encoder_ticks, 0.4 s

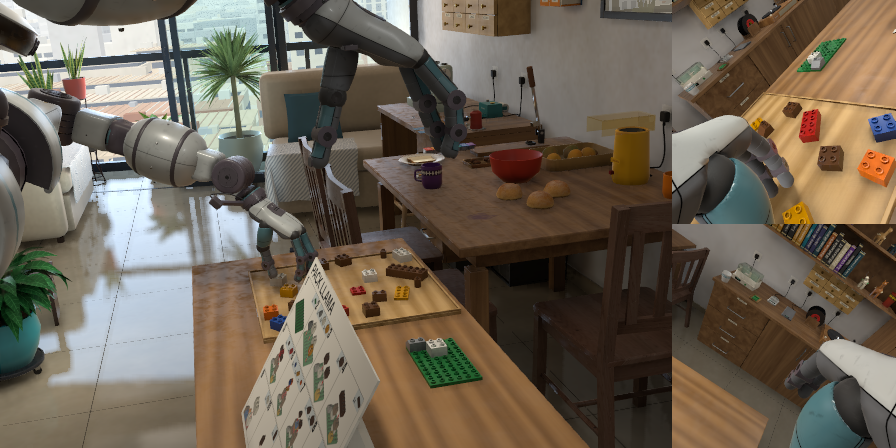R joints 19 123 23 118 103 -59 43, 600 -348 509, 0 0 -100, 100 0 0, 119, tips 21 -14 152, 30 130 154, 6 130 155. L joints 47 91 -46 114 89 -33 -11, 569 468 67, 0 -1 -100, -86 52 -1, 46, tips 21 -25 153, 33 -91 155, 9 -91 155. Torso joints 485. Base. Camera 391 -1149 684, 17 94 -30, 98 -21 -7
2260,3450,2307,3394,3223,1373,2533,119,21,-14,152,30,130,154,6,130,155,2582,3078,1525,3343,3056,1668,1927,46,21,-25,153,33,-91,155,9,-91,155,485,0,0,2048

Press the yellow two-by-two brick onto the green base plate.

2259,3450,2307,3394,3223,1373,2533,119,21,-14,152,30,130,154,6,130,155,2580,3075,1524,3341,3053,1668,1927,46,21,-25,153,33,-91,155,9,-91,155,485,0,0,2048
